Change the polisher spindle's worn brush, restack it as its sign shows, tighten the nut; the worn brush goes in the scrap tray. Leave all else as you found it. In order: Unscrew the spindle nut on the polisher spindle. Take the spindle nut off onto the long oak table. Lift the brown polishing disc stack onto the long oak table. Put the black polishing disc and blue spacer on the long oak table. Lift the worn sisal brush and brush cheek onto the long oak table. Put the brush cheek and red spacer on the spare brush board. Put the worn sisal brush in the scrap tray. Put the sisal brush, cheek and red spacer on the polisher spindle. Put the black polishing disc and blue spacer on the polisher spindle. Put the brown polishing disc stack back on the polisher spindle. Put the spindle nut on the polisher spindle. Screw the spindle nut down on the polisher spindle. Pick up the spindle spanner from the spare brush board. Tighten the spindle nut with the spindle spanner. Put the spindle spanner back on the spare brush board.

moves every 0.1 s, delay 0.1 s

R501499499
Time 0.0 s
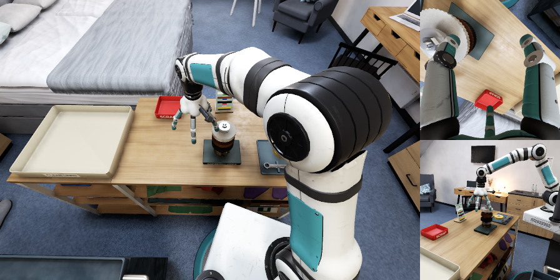C557 R484644365500600500407500536158t500410647i585472647m553573647r447573647l415472647e530541283 E521557

E510503
E535511
R500499498 E569521
E599531
E616536
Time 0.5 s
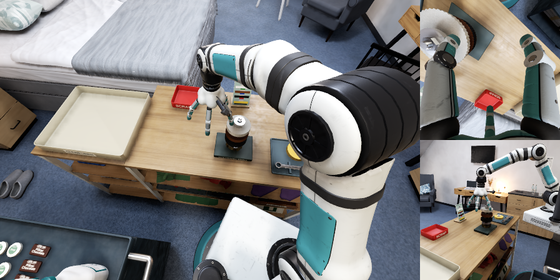C560 R507643366500600500414500551158t500410647i585472647m553573647r447573647l415472647e538541277 E530560

E614535
E593529
E559518
hold
hold
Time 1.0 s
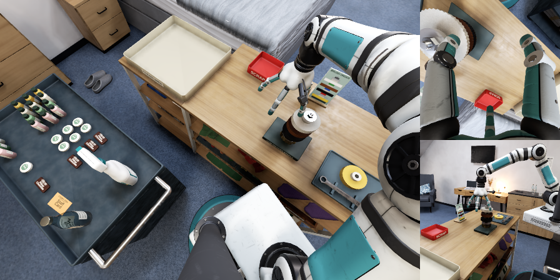C569 R569640348500600500449500586158t500410647i585472647m553573647r447573647l415472647e555538255 E559568

hold
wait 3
E498500
E484496
E458490
E424483
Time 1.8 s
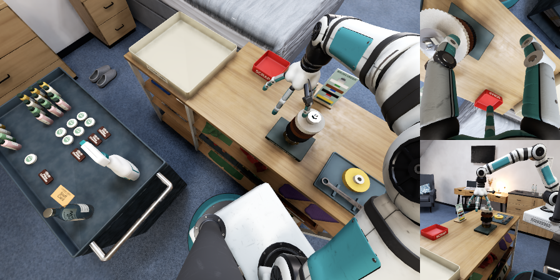C569 R570640348500600500449500586158t500410647i585472647m553573647r447573647l415472647e555538254 E559569

E392476
E367470
E354467
E354467
E366470
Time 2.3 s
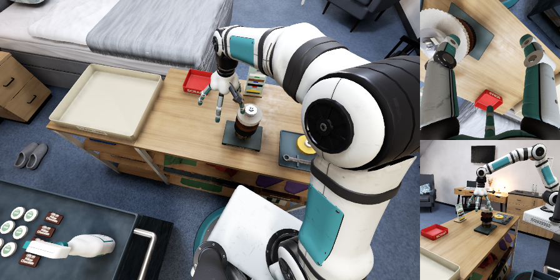C562 R501642367500600500412500547158t500410647i585472647m553573647r447573647l415472647e536540280 E528561

E390475
E423482
hold
hold
hold
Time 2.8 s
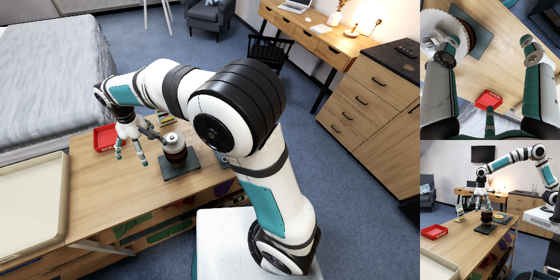C555 R430644347500600500400500493158t500410647i585472647m553573647r447573647l415472647e506542291 E496554

hold
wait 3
Ri501500499l499500499
Ri508498496l492498496
Ri516495491l484495491
Ri523492486l477492486
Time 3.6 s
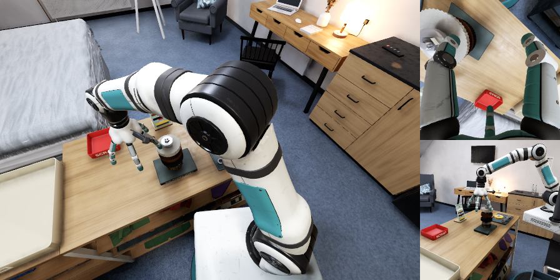C554 R428644345500600500400500491158t500410647i590471645m553573647r447573647l410471645e505542291 E495554

Rl483494489
Ri512496490l488496490
hold
hold
Ri502499498
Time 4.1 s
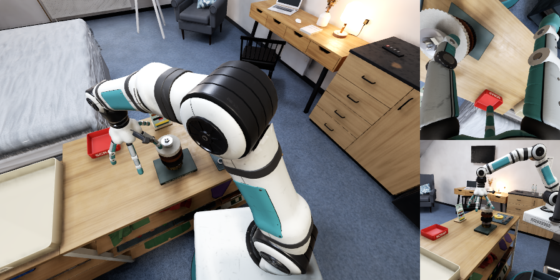C554 R428644345500600500400500491158t500410647i609464632m553573647r447573647l389464630e505542291 E495554

R504498500500505500500t500503500i504499496m498498500r502498500
R509498502500514500500t500507500i504499496m496495500r504495500
R516497504500526500500t500509500m495493500r505493500
R522496506500536500500t500510500m494492500r506492500
R525494507500543500500t500509500m494491500r506491500
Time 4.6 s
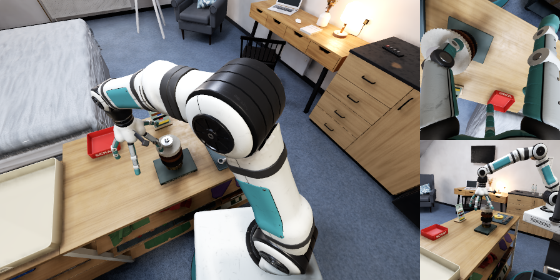C554 R432644347500600500402500519147t500419647i609465633m548566647r452566647l387463629e507541291 E495554

R526495507500545500500t500507500m494491500r506491500
R526495507501545500500t500505500m494491500r506491500
R526495507501545500500t500505500m494491500r506491500
R526495507500546500500t500506500m494491500r506491500
R526495507500546500500t500507500m493491500r507491500
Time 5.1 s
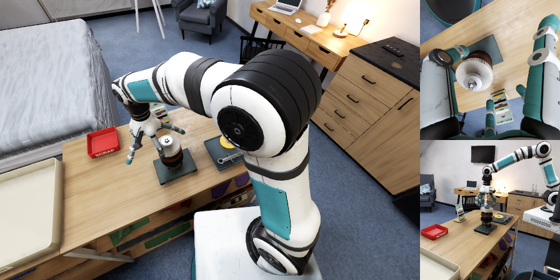C554 R445642351500600500448500585118t500430647i609465633m538553647r462553647l387463629e515538289 E495554

R526495507500545500500t500508500m493491500r507491500
R526495507500545500500t500508500m493491500r507491500
R526495507500545500500t500508500m493491500r507491500
R525495508500546500500t500508499m493491497r507491497
R526495507500546500500t500509500m493490493r507490493
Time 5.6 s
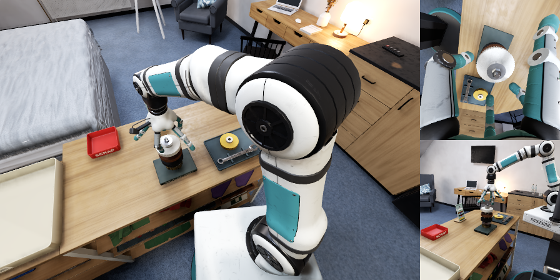C554 R458640355500600500529500596087t500442647i609465633m528539647r472539647l387463629e522535287 E495554

R526495507500545499500t500509500m493491490r507491490
R526495507500545499500t500510500m494491489r506491489
R526496507500545500500t500511495m494492492r506492492
R526495507500545500500t500511492m494492496r506492496
R526495507500546500500t500511489m497495499r503496499
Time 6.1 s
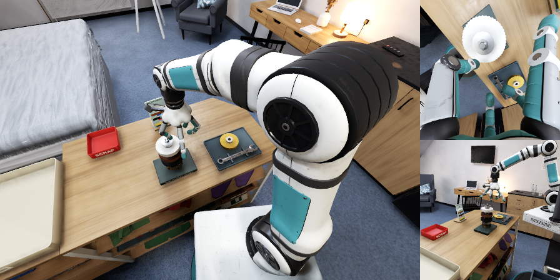C554 R472638359500600500591500541052t500458644i609465633m518525633r482525633l387463629e527533285 E495554

R526495507500546500500t500510490m498497499r502497499
R526495507500545500500t500510494m498497500r502497500
R526496507500545499500t500508498
R525496507500545499500t500504501m500499500r500499500
R523495506500541499500t500498499i503499497m497496497r503496497l501500501
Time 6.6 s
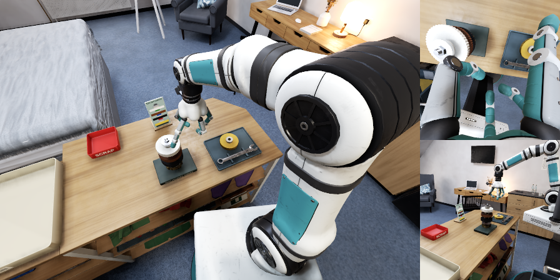C554 R485636363500600499591500459033t500474633i609465633m514519633r486520633l387463629e532532283 E495554

R518496505500532500500t500502499i504499496m499500500r500499500l500500501
R512498503501520500500t500503499
R506499501501509500500m501501501r499501501
hold
Rr500501500
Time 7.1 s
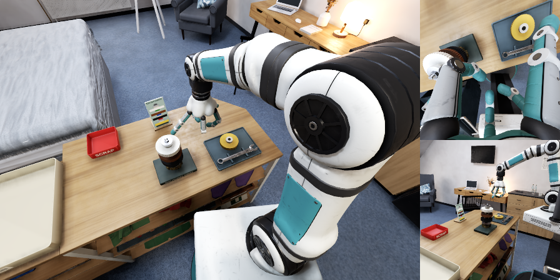C554 R491635366500600500567500425030t500476632i609465633m513519633r486518633l387463629e534532282 E495554

hold
hold
hold
R502498498
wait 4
B499506500
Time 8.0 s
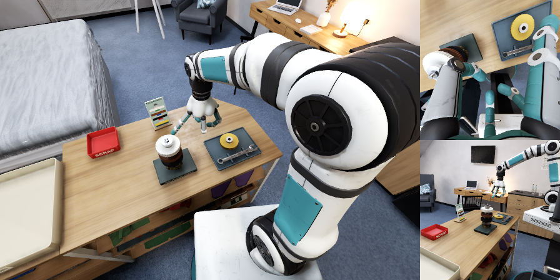C554 R492634365500600500567500426031t500476632i609465633m514519633r486519633l388463629e534532281 E495554

B498517500
B496529500
R497499498500500499500 B495539499
B493546499
B493549500
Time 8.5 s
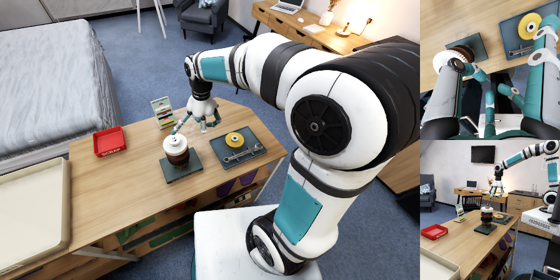C554 R491634365500600500567500426031t500476632i609465633m514519633r486519633l388463630e533532281 E495554

B493548500
B494543499
R503499500 B496535499
B497523500
B499511500
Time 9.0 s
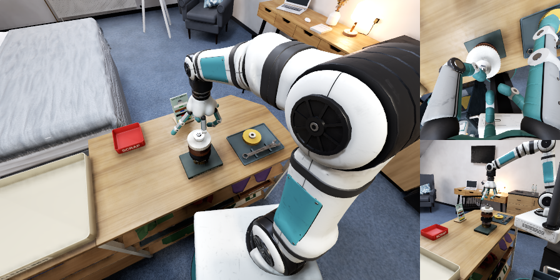C554 R492634365501600500567500426031t500476632i609465633m514519633r486519633l388463630e535532282 E495554

hold
hold
hold
hold
hold
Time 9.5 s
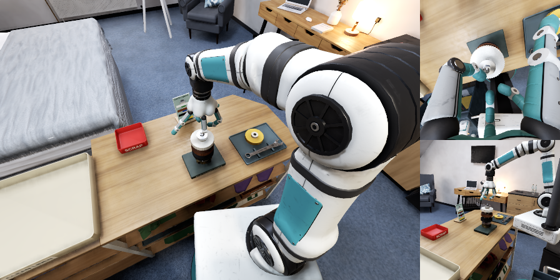C554 R492634365500600500567500426031t500476632i609465633m514519633r486519633l388463630e533532281 E495554

hold
hold
hold
R499507499500502500500
R497515498500504500500
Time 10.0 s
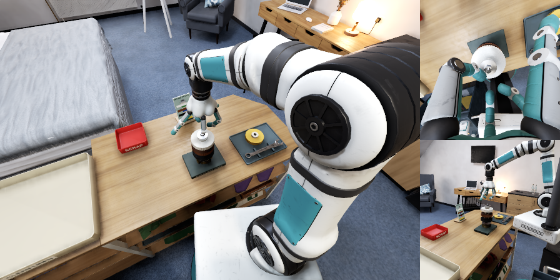C554 R492634365500600500567500426031t500476632i609465633m514519633r486519633l388463630e534532281 E495554

R498517498
R500514499
R502508499
hold
hold
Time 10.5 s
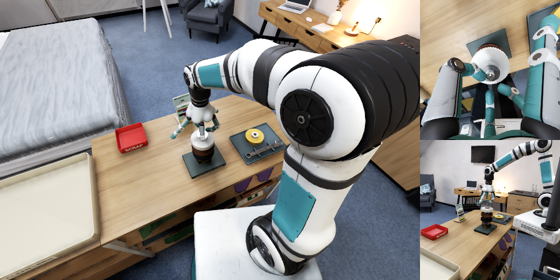C554 R491642365500600500564500423031t500476632i609465633m514519633r486519633l388463630e532533284 E495554

hold
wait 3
R501506500500501500500
R502514500
R502516499
R502514499501500501500
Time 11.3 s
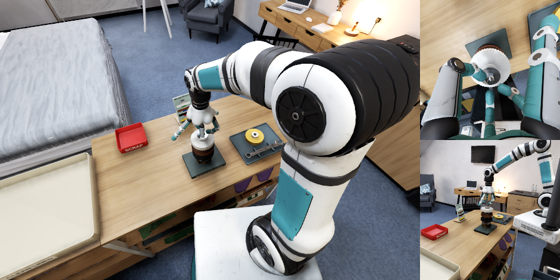C554 R491646365501600500564499423031t500476632i609465633m514519633r486519633l388463630e531533286 E495554

R501511499
R501507499
R501503499500500500500
hold
hold
R501498499t500503500m498498500r502498500
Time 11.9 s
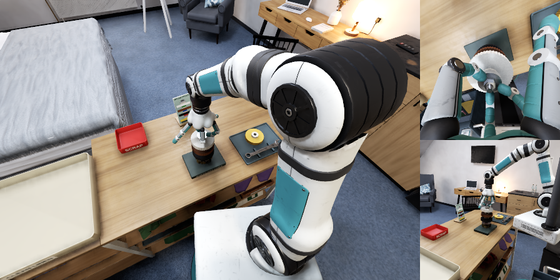C554 R491650365500600500564500423030t500476632i609465633m514518632r486519632l388463630e530534288 E495554

R501497499t500505500m497496500r503496500
R501497499
Rt500504500m497496500r503496500
Rt500504500m497496500r503496500
R501499499500499500500t500504500m497496500r503496500
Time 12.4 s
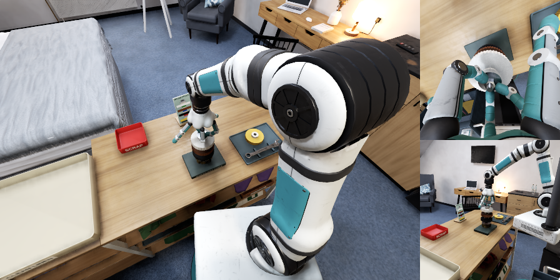C554 R491649365500600500564500423019t500482632i609465633m510514633r490515632l388463630e531533287 E495554

R501499499500498500500t500499500m500501500r501498500
R501499499500497500500t500506496i502499498m497495496r503496496l501500501
R501499500500489500500t500512490i499500500m493490490r507491491l504501503
R501499500500480500500t500513490i496501503m492489491r507490491l506502506
R501499499500476500500t500511492i495502504m494490492r507492492l506502505
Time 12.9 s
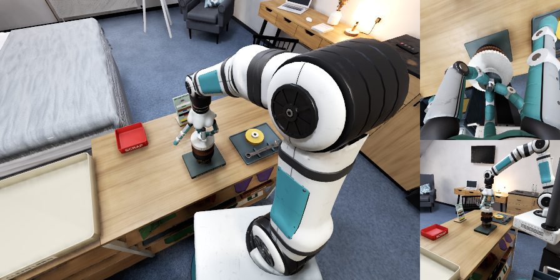C554 R491649365500600500573500431016t500484632i607465635m509513632r490512632l390464632e530534288 E495554

R501499499500475501500t500512491i496501503m494489491r509491491l506502505
R501499500500475501500t500513490m494487490r510491490l506502505
R501499500500477500500t500513489i499500500m494486489r511490489l506502505
R501499499500485500500t500514488m494486488r512490488l506502504
Rm494485488l502501502
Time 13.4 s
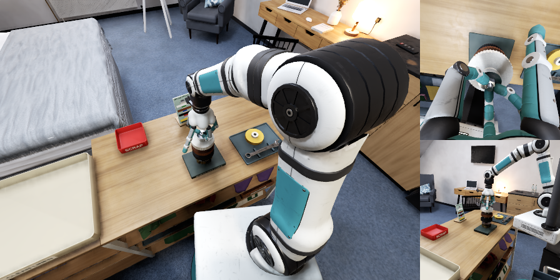C554 R491649365500600500595500468015t500485632i598468642m508514632r489511632l399467639e530534288 E495554

Rl501501500
Rr512490488l502501501
hold
Rr513490488l505502503
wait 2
R501499500500477500500l503501501
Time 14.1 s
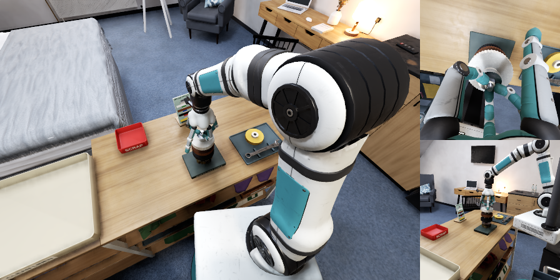C554 R491649365500600500595500470015t500485632i595469643m508514632r489512632l406470643e531534288 E495554

R501499500500455500500
R501499499501447500500l502500501
R501499499501446500500l503501501
R501499499500446500500
R501499500499446500500
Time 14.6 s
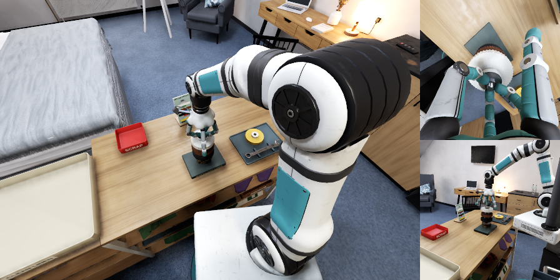C554 R491649365500600500587500548015t500485632i595469643m509514632r490512632l410471645e531533287 E495554

R501499500500446500500
R501499499500446500500
R501499499500446500500
R501499499500446500500
R501499499500446500500
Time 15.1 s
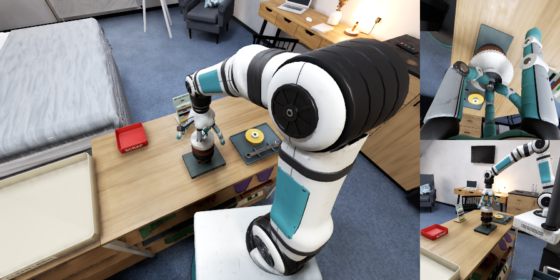C554 R491649365500600500507500600015t500484632i595469643m509514632r491512632l411471645e530534287 E495554

R501499499500446500500
R501499499500447500500r512490488
R501499499500447500500
R501499498500446500500
R501499498500446500500
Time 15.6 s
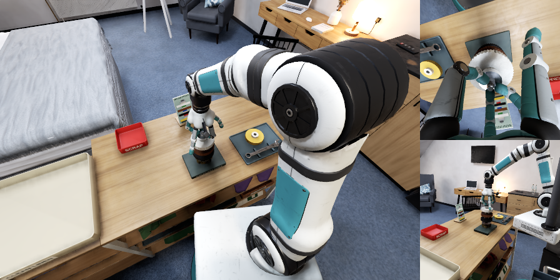C554 R491649365500600500420500560015t500485632i595469643m510514632r491512632l411471645e530534288 E495554

R501499498500446500500
R502499498500446500500
R502499498500446500500
R502499498500446500500
R502499498500446500500
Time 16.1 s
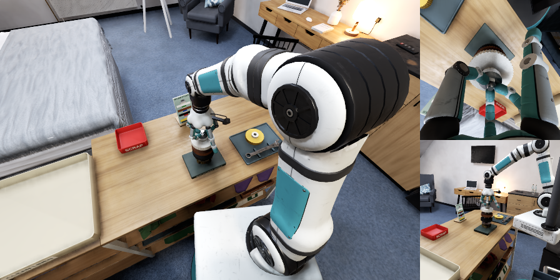C554 R491649365500600500406500466015t500485632i595469643m510514632r491512632l411471645e531533287 E495554

R502499498500446500500
R502499499500446500500
R503499499500447500500
R503499499500447500500m492484487r512490488
R503499499500446500500
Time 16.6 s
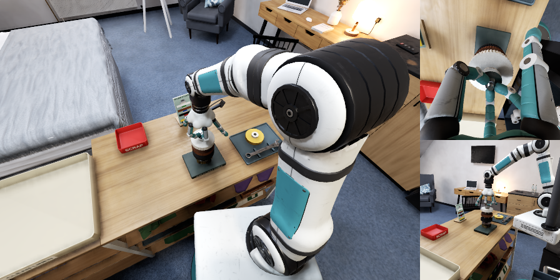C554 R491649365500600500477500403015t500485632i595469643m510514632r491512632l411471645e531533288 E495554

R503499499500460500500
R503499500500481501500
hold
hold
Rt500514489i504499497m492485488r510490489
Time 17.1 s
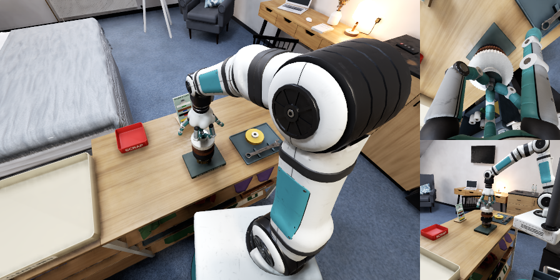C554 R491649365500600500524500403015t500484632i595469643m510513632r492512632l411471645e531533287 E495554

Rt500507495i502499499m496492495r506495495
R502499500500502500500t500499500i501500500m500499500r500499500
Rm500501500r500501500
R502500500500502500500t500499500m501501500r500501500
R502500500500502500500t500499500r500501500
R502499499500506500500t500498500i502499499m502501500r499502500l497499499
R501499499500523500500t500496500i503499498m503503500r498504499l496499498
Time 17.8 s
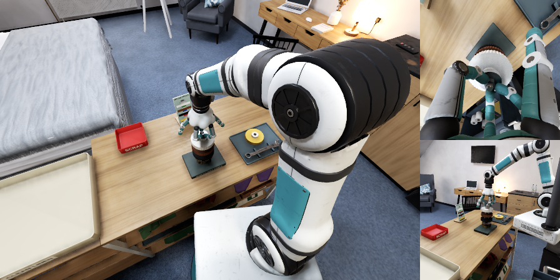C554 R491649365500600500522500402019t500483632i595469643m510515633r490514633l411471645e531533287 E495554

R501499499500541500500r498504499l496499498
R501499499500550500500i505498496m501501500r499502500l492497496
R501499499500552500500i509497493l488496493
R501499499500553500500i508497494l487496492
R501499499500553500500i513496490l488496491
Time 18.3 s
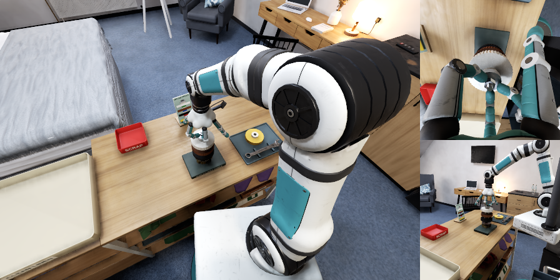C554 R491649365500600500453500412026t500479632i598468641m513517633r488517632l402468640e531533287 E495554

R501499499500552500500l491497492
R501499499500552500500i507498494
R501499499500552500500i504499496l496498496
R501499499500553500500i504499496
R501499499500553500500
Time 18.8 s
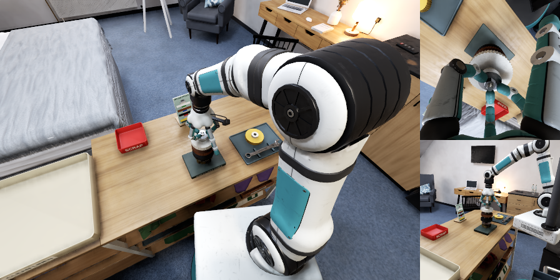C554 R491649365500600500401500489026t500479632i609465633m512517633r488517633l389464630e531533287 E495554

R501499499500552500500
R502499500500552500500
R502499500500552500500
R501499499500552500500
R501499499500552500500
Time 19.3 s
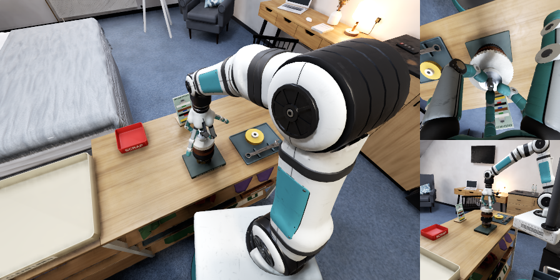C554 R491649365500600500434500576026t500479632i613464629m512517633r488517633l387463629e531533287 E495554

R501499499500553500500
R501499499500553500500
R501499499500552500500
R501499499500552500500
R502499499500552500500
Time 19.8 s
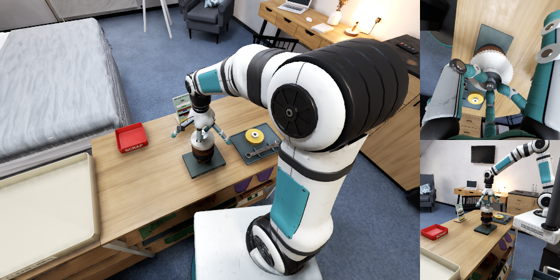C554 R491649365500600499525500597026t500479632i613464629m512517633r488517633l387463629e530534288 E495554

R502499499501552500500
R501499499501553500500
R501499499500553500500
R501500499500552501500
R501500499500552500500
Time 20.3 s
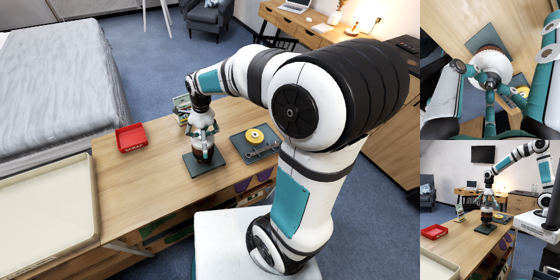C554 R491649365500600500594500534026t500479632i613464629m512517633r488517633l387463629e531534288 E495554

R501499499500552500500
R501499499501552500500
R501499499501552500500
R501499499500548500500
R501499499500529500500
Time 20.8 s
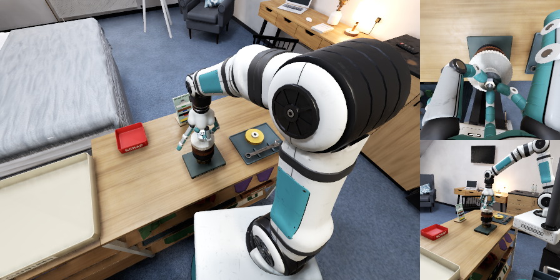C554 R491649365500600500581500442026t500479632i613464629m512517633r488517633l387463629e531533287 E495554

R501499499500510500500
hold
hold
R502499499500499500500t500502500m499498500r501498500
Rt500505501m497496500r503496500
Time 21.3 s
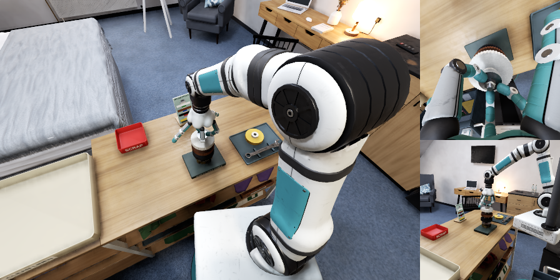C554 R491649365500600500564500423026t500479632i613464629m512517633r488517633l387463629e531533287 E495554

R501499499500498500500m497496500r503496500
R501499499500495500500t500505500m497496500r503496500
R501499499500478500500t500500499m497496500r500499500
R501499499500459500500t500502499m499499499r501498499
R501499499500449501500t500505496i497501503m498497496r503496496l503501503
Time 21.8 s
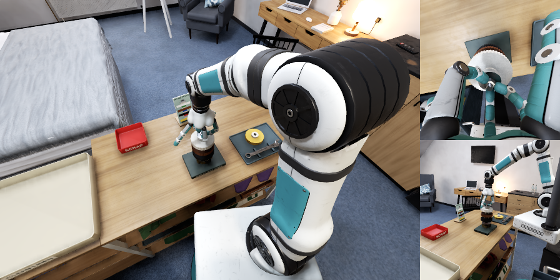C554 R491649365500600500580500439017t500483633i613464629m509512634r490514633l387463629e531533287 E495554

R501499499500447501500t500508495i494502505m497495495r505494495l506502505
R501499499500447500500t500509494m496494495r505493494l506502505
R501498499500448500500i494502505l506502505
R502498499500448500500i494502505l506502505
R502499499500447500500i494502505l506502505
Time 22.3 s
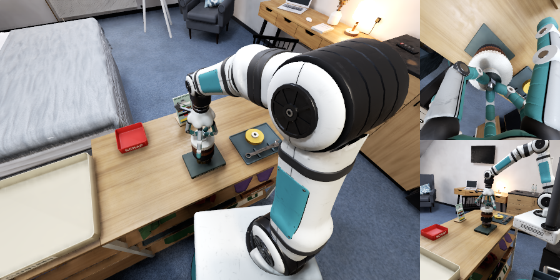C554 R491649365500600500595500531015t500484633i606466635m509512632r491514633l394465635e531534288 E495554

R502499499500447500500i494502504l506502504
R502499499500448501500i493502504l506502504
R502499499500448501500i493502504l506502504
R502499499500447500500i493502504l506502504
R502499499500447500500i493502504l506502503
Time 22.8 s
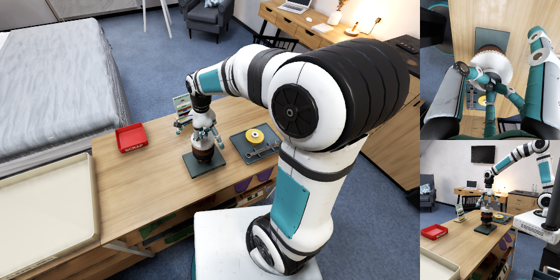C554 R491649365500600499528501596015t500484633i596469642m509512632r491514633l403468641e531533288 E495554

R502499499500448500500
R502499499500448500500
R502499499500447500500i498501501l503501501
R502499499500447501500
R502499500500447501500
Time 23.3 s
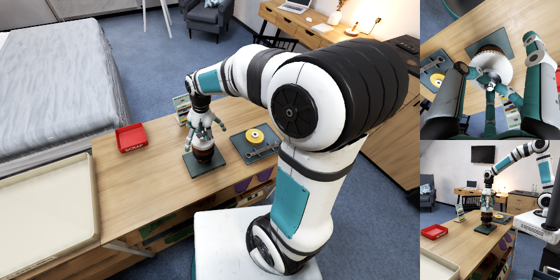C554 R491649365500600499436501577015t500484633i590471645m509512632r491514633l410470644e531534288 E495554

R502499500500448500500
R502499500500448500500
R502499500500447500500
R501499500500447500500
R501499500500448500500
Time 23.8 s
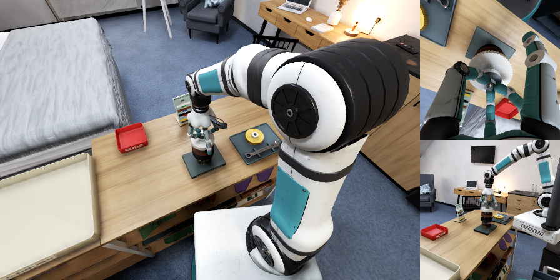C554 R491649365500600500400500491015t500484633i590471645m509512632r491514633l411471645e531533288 E495554

R501499500500448501500
R501499500500447501500
R501499499500447500500
R501499499501447500500
R501499499500448500500
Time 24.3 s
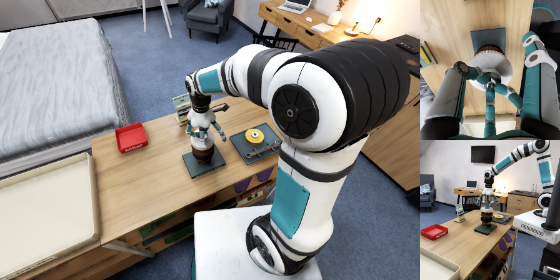C554 R491649365500600500452500412015t500484633i590471645m509512632r491514633l411471645e531533287 E495554

R501499499500448500500
R501499499500452500500
R501499499500471500500
R501499499500490500500
hold
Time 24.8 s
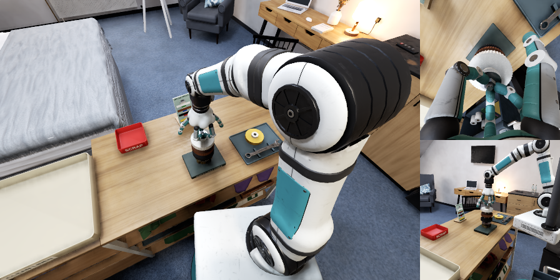C554 R491648365500600500523500403015t500484633i590471645m509512632r491514633l411471645e531533287 E495554

hold
R501499499500501500500t500506496m497496497r503494496
Rt500502499m499499499r501498499
R501499499500502500500t500499500m500501500r500501500
R501499499500505500500
R501499499500522500500t500499500m501501500r499501500
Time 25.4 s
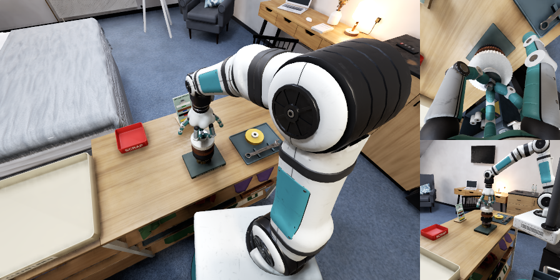C554 R491648365500600500522500402017t500484633i590471645m509513633r491514633l411471645e531533287 E495554

R501499499500541500500t500499500
R501499499500551500500t500496499m502503499r497503499
R501499499500553500500m502503499r497503499
R501499499500553500500m502503499r498502500
R501499499500552500500t500499500i510497495m501502500l490497495
